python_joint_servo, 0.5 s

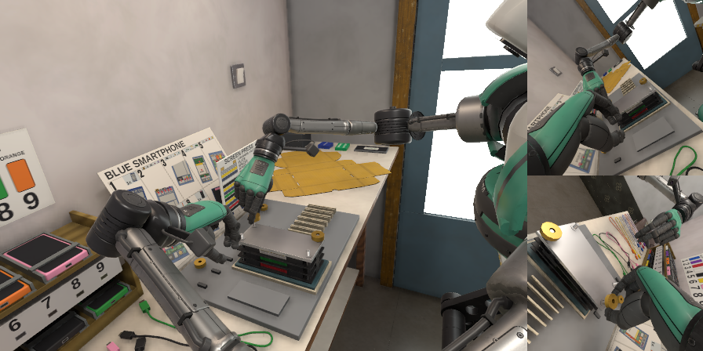R joints 80 26 -68 79 94 -67 -60, 563 11 121, 27 5 -96, -18 98 0, 13, tips 15 27 125, 16 66 125, 7 45 63, -10 42 56, -22 42 51. L joints 54 47 -28 84 111 -90 -64, 505 200 166, 0 -35 -94, 1 94 -35, 17, tips 15 -31 125, 23 -63 125, 6 -63 125, -10 -41 66, -21 -39 59. Torso joints 258. Base. Camera 198 558 494, 47 -79 -38, -87 -48 -9
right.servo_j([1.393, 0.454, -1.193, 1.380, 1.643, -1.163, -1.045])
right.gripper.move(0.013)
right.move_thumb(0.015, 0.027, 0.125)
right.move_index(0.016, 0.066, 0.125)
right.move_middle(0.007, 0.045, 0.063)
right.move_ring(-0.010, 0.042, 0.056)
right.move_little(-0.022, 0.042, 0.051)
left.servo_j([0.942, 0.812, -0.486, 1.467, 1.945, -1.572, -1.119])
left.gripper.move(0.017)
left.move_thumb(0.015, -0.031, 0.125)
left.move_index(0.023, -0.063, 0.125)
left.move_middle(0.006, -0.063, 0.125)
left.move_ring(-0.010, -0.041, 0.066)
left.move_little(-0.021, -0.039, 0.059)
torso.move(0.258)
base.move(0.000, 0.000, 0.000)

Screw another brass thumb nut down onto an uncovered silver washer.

right.servo_j([1.388, 0.453, -1.193, 1.372, 1.643, -1.160, -1.053])
right.gripper.move(0.000)
right.move_thumb(0.016, 0.040, 0.122)
right.move_index(0.017, 0.055, 0.122)
right.move_ring(-0.011, 0.042, 0.056)
left.move_middle(0.006, -0.062, 0.125)
left.move_ring(-0.010, -0.040, 0.065)
left.move_little(-0.022, -0.040, 0.059)
